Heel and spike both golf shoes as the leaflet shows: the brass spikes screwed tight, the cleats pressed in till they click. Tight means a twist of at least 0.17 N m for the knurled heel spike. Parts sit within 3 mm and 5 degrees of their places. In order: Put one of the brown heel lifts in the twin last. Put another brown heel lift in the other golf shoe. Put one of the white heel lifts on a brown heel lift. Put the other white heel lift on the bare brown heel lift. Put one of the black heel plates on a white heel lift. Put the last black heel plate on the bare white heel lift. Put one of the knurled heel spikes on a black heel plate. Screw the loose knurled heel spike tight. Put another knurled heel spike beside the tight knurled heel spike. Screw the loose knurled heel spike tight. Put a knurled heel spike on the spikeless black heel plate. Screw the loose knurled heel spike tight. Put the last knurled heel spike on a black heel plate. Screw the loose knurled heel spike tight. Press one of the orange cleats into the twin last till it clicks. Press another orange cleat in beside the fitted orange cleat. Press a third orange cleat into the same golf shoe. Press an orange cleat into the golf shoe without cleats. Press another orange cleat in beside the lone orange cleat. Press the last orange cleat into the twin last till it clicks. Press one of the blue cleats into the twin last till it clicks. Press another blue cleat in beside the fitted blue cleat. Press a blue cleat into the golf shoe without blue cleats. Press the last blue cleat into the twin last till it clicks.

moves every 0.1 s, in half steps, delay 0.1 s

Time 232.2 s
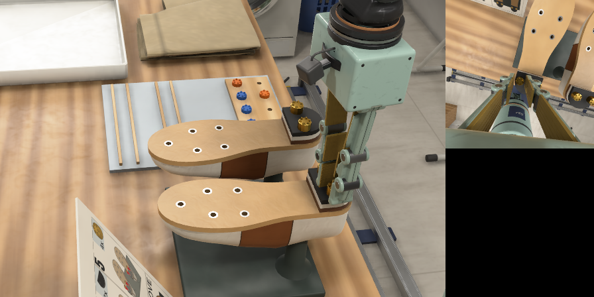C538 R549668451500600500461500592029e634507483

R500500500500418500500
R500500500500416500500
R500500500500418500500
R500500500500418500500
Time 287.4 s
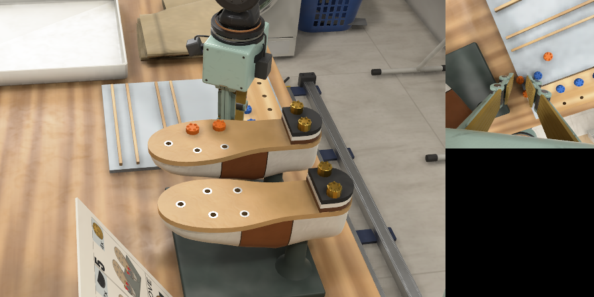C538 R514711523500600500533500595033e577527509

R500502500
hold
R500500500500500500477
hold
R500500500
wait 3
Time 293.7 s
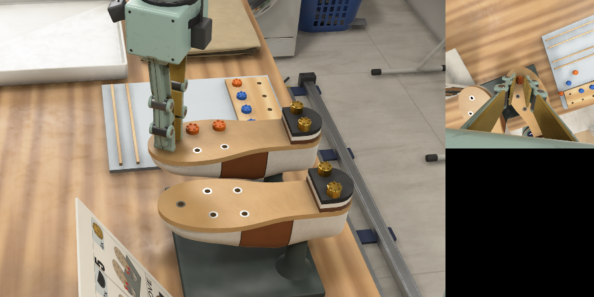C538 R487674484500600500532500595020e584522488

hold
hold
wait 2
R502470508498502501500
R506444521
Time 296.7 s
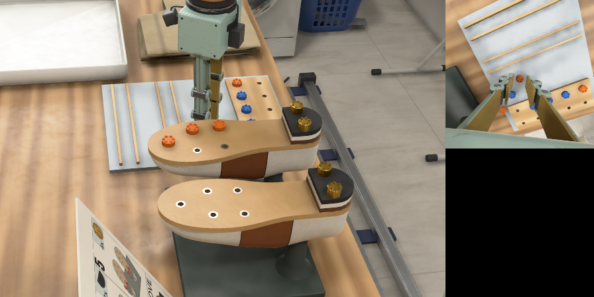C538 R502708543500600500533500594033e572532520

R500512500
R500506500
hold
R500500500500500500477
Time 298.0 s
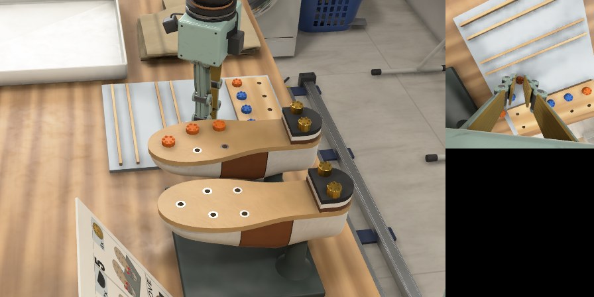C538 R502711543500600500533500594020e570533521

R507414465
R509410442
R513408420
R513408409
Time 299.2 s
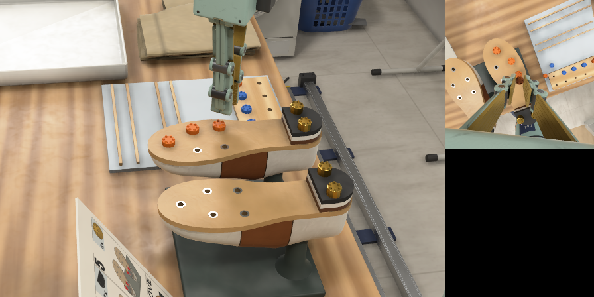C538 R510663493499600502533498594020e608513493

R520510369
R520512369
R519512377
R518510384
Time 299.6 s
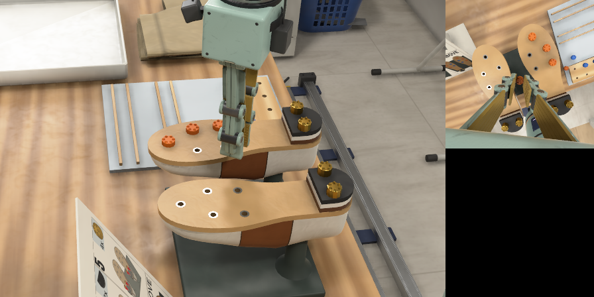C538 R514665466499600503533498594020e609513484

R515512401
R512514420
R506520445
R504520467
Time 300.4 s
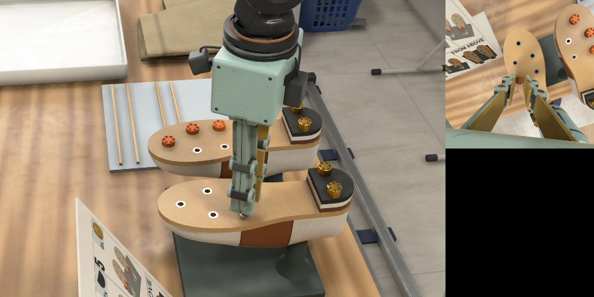C538 R517670445500600500533500594020e606514475

hold
R500504500
R500506500
R500510500
R500510500
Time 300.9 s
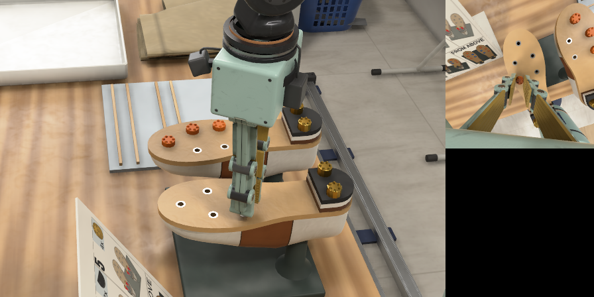C538 R517670445500600500533500594020e606514475

R500512500
R500510500
R500510500
R500510500
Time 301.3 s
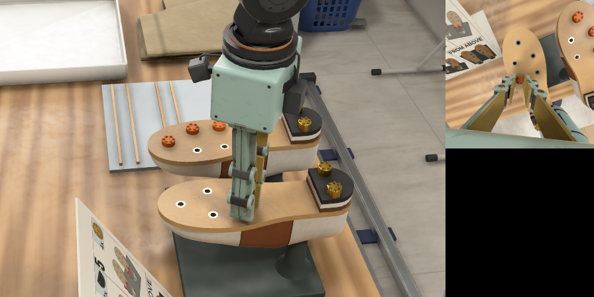C538 R517673445500600500533500594020e605515474

R500510500
R500514500
R500518500
R500520500
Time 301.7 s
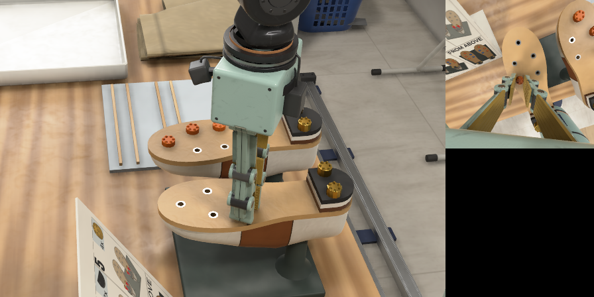C538 R517674445500600500533500594020e604515474

R500520500
hold
R500516500
R500512500
R500508500
R500504500
R500498500
R500496500
R500494500
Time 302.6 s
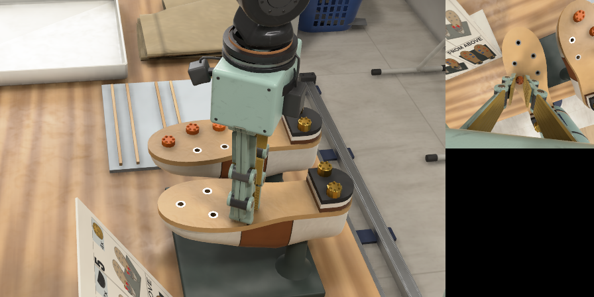C538 R517674445500600500533500594020e604515474

hold
hold
R500500500
hold
hold
hold
R500500500500500500513
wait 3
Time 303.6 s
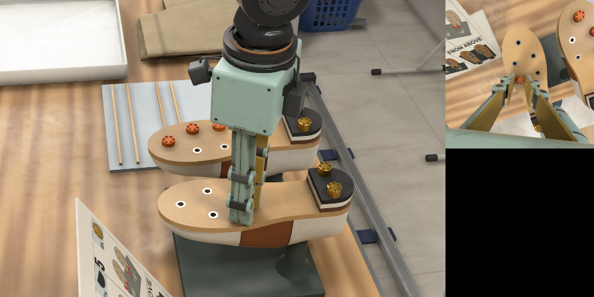C538 R517674445500600500533500594033e604515474

hold
hold
R497470508500502500500
R494446523500504500500
R487448563500512500500
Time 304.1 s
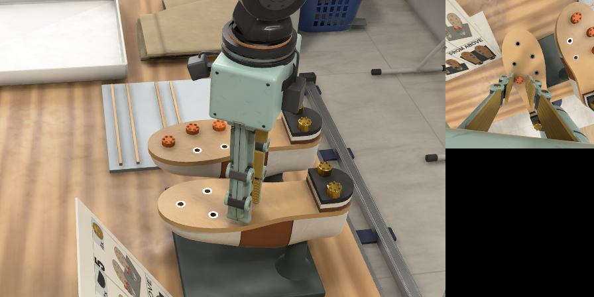C538 R517670446500600500534500594033e605515475

R477476597500520500500
R473494621499530498500
R477500628502536499500
R485506631504540500500
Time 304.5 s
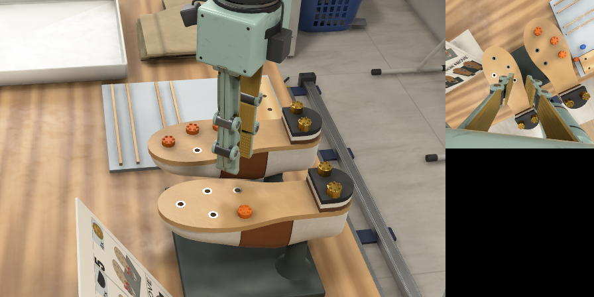C538 R512664465500600498549502587033e608513482

R496506631504542500500
R512504631504546500500
R523506627506546499500
R537516623506546499500
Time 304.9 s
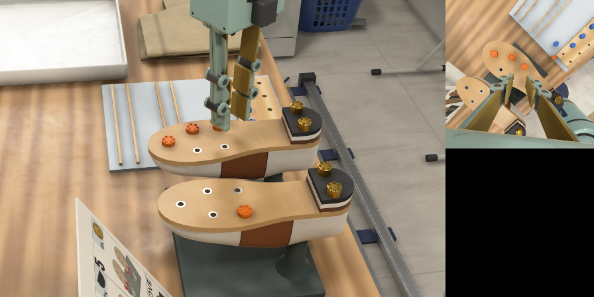C538 R512665492500600497573502568033e608513492

R544532615506546499500
R541564596506544499500
R534592572506540499500
R524608553506536499500
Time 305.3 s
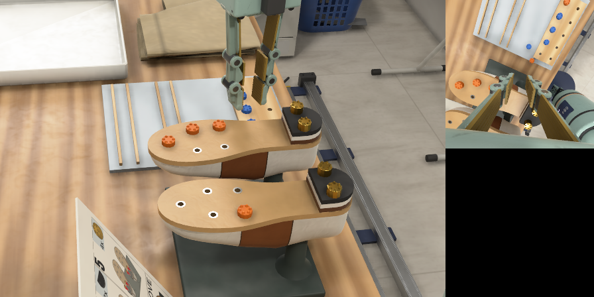C538 R520674513499600497591502542033e610512500

R521604543506532499500
R517592534506524499500
R512580525506518499500
R508560516504512500500
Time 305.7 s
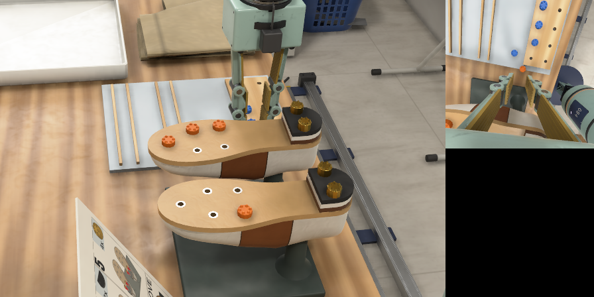C538 R524695522500600498597500523033e597517506

R506544508
R502522504503502501500
hold
hold
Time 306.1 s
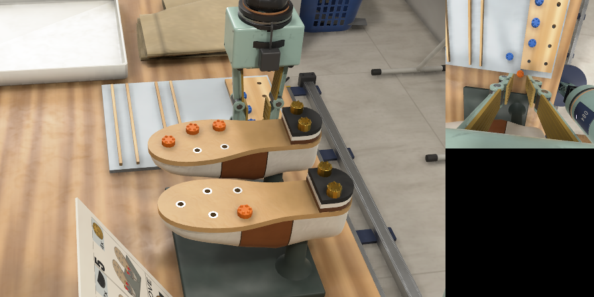C538 R525702524500600499598500519033e590521508

hold
R502514499
R503526501
R501534502
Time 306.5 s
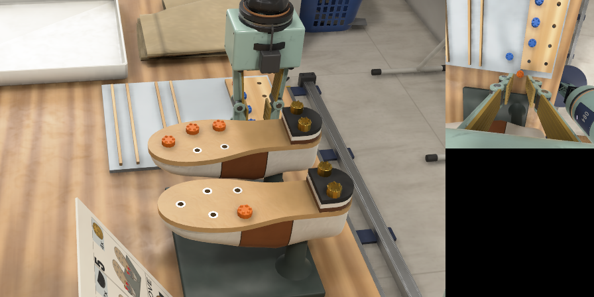C538 R525704523500600500598500519033e589521508

R500530500
R500526500
R500518500
R500510500
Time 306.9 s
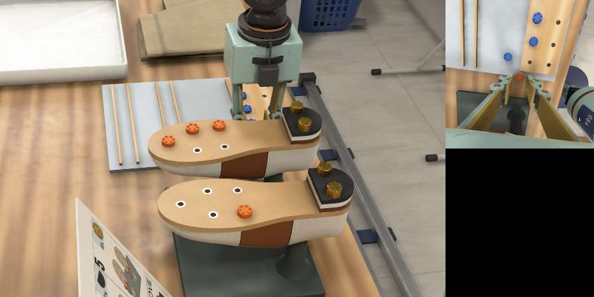C538 R525710524500600500598500519033e584524509

R500506500
hold
hold
R500500500500500500477
hold
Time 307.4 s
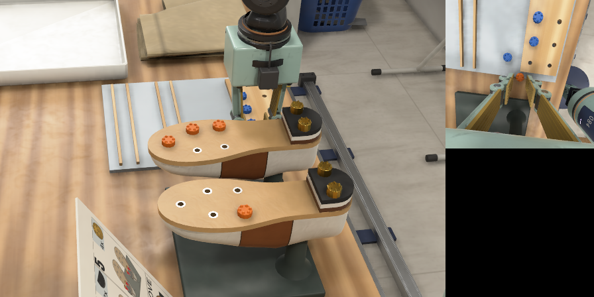C538 R525711524500600500598500519033e582524510

hold
hold
hold
hold
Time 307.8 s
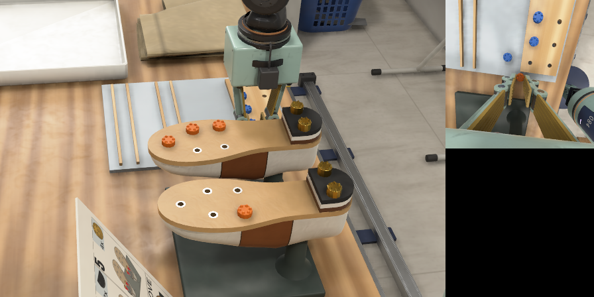C538 R525711524500600500598500519020e582524510

hold
hold
R499470498
R499436494
R497400481
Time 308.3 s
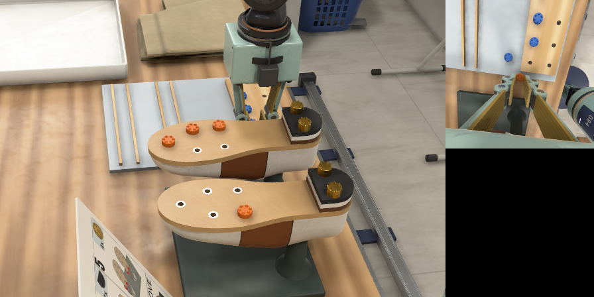C538 R525708524500600500598500519020e584524509

R493388468
R491378455
R488374448
R484384436
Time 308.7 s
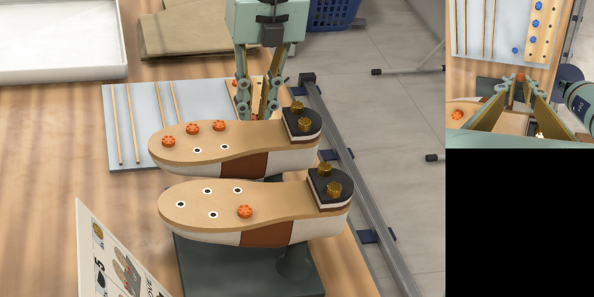C538 R524684517499600501598501518020e602515502

R481398422
R477434400
R473468379
R467494367
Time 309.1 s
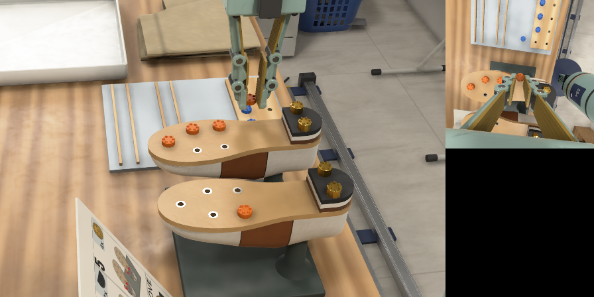C538 R520666499499600502598500518020e615511495

R470502363
R470506363
R469506366
R471506369
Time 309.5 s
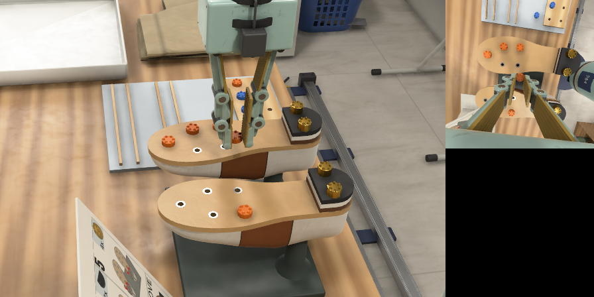C538 R513665472500600503598499518020e609513485

R472508377
R476508394
R479510412
R488516439
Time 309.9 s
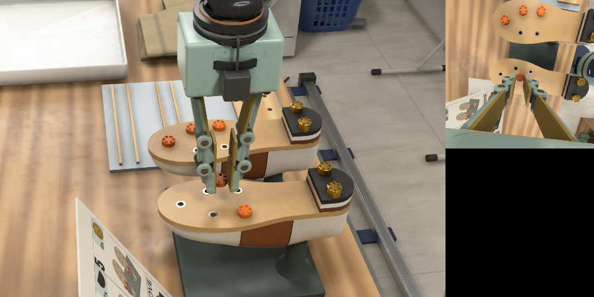C538 R508667448501600503598499519020e602516476

R493520463
R496516484
hold
R500502500
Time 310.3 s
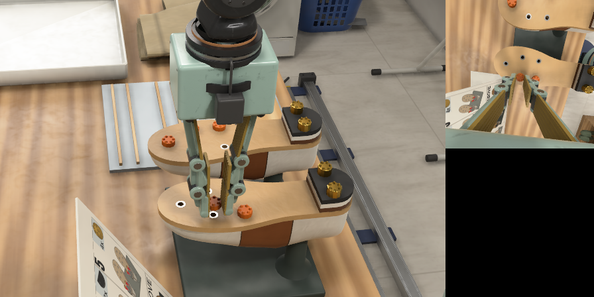C538 R506670442500600501598500519020e598518472

hold
hold
hold
hold
R500504500
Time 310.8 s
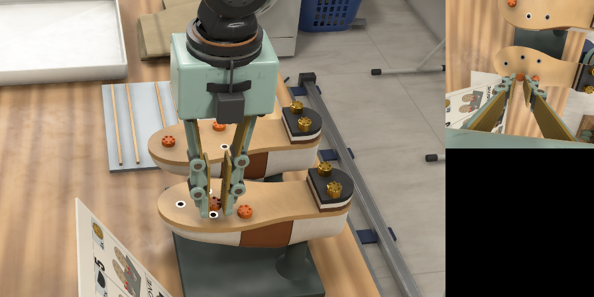C538 R506670442500600500598500519020e598517472

R500508500
R500510500
R500510500
R500512500
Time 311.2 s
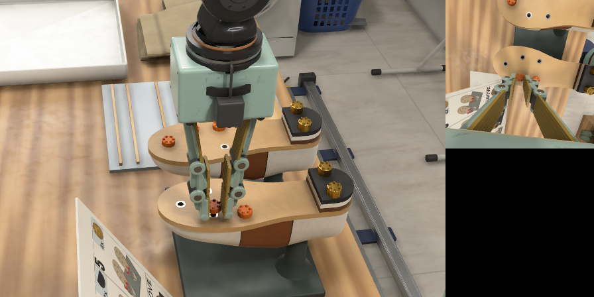C538 R506671442500600500598500519020e597518472

R500512500
R500510500
R500510500
R500512500
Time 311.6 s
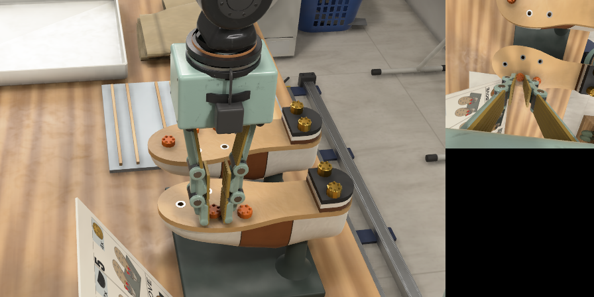C538 R506673442500600500598500519020e596518472

R500514500
R500518500
R500518500
hold
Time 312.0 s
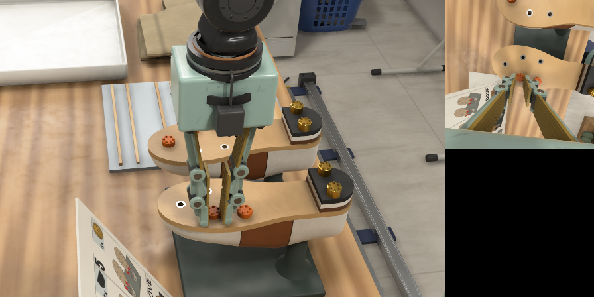C538 R506674441500600500598500519020e596518471

R500516500
R500512500
R500508500
R500504500
R500500500
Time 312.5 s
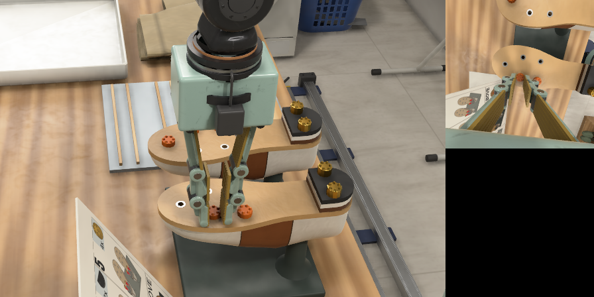C538 R506674441500600500598500519020e596518471

R500494500
hold
R500492500
hold
hold
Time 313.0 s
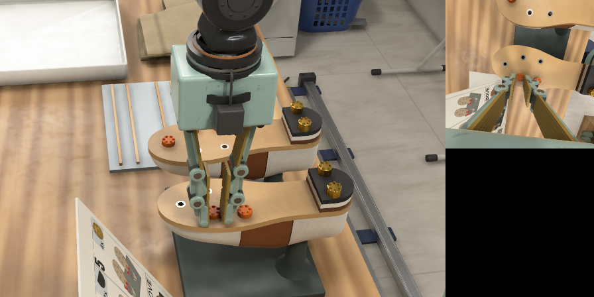C538 R506674441500600500598500519020e596518472

R500500500
hold
hold
hold
R500500500500500500500
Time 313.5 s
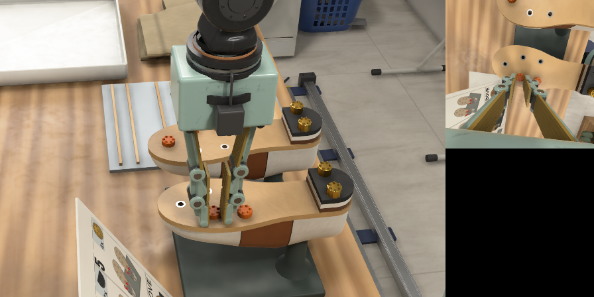C538 R506674441500600500598500519020e596518471

hold
hold
hold
R500500500500500500513
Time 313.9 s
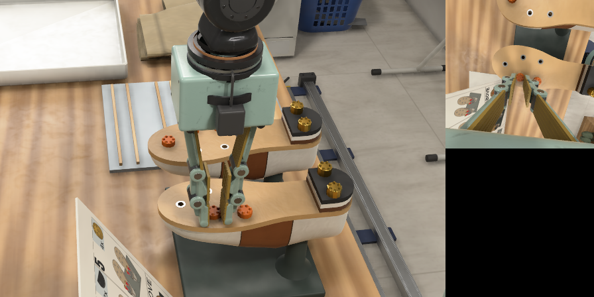C538 R506674441500600500598500519020e596518471

hold
hold
hold
hold
hold
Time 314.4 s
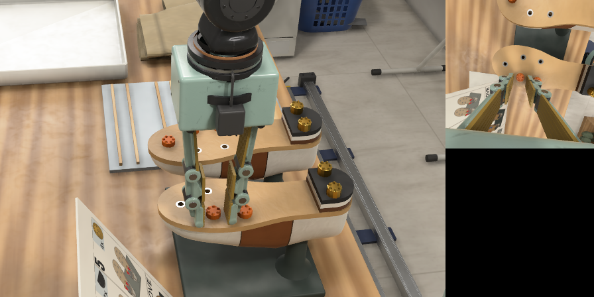C538 R506674441499600500598501519033e596518471

R501470511499502498500
R503442528
R505446569
R508476606
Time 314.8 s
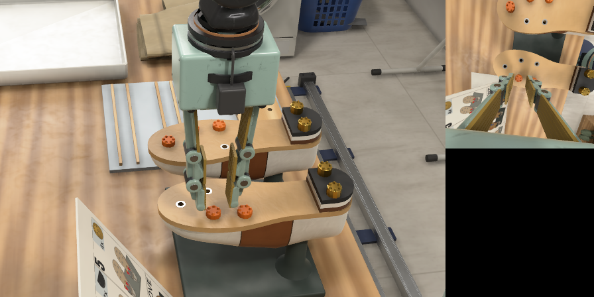C538 R507666445500600500598500518033e599517473

R510498631
R512500637
R512504637
R512504635504500500500
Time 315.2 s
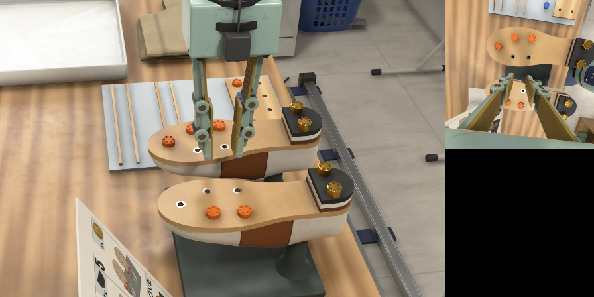C538 R509665472500600498598501519033e605514484

R513504634
R512506637
R510516636
R511526633
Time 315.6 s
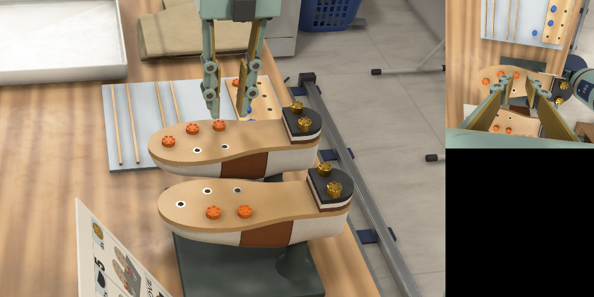C538 R511666499499600497598501519033e607513494

R512538631
R512546628
R512550626
R510552627
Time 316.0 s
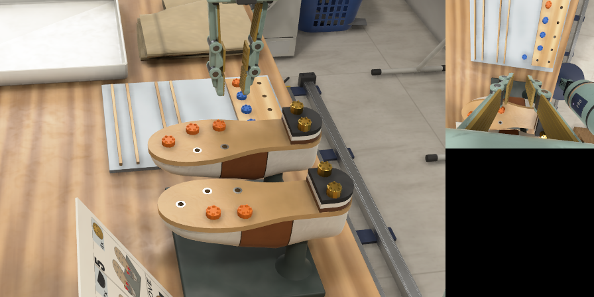C538 R513674525500600497598501519033e603515504

R510550627
R511552629
R512550626
R511550624
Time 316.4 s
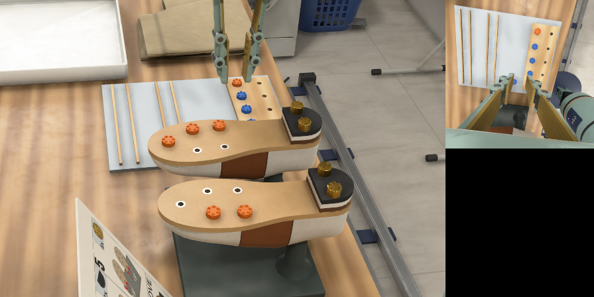C538 R515685552500600497598501519033e596519517

R511550620
R511548615
R509544598
R506540580
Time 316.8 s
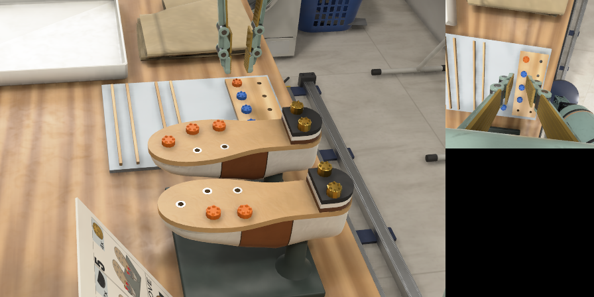C538 R518694576500600497598501519033e589526532

R504536552
R502532530
R502520513
hold
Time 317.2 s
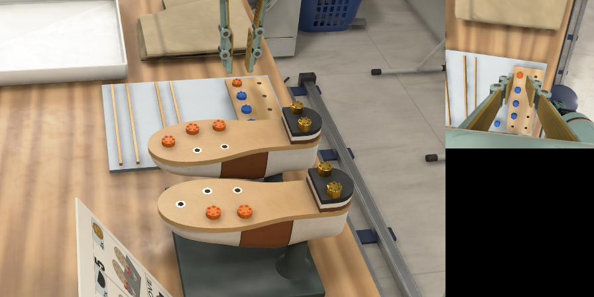C538 R518702585500600498598500518033e585530541

hold
R499500498
hold
hold
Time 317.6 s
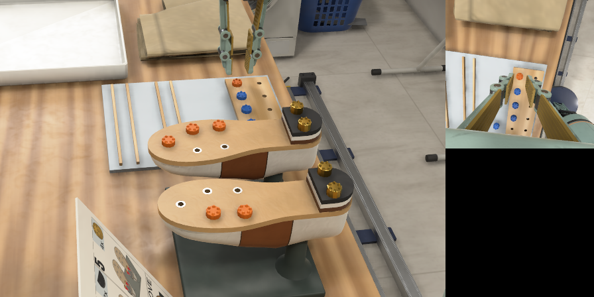C538 R518702585500600500598500519033e585531541

R500512500
R500526500
R500534500
R500530500
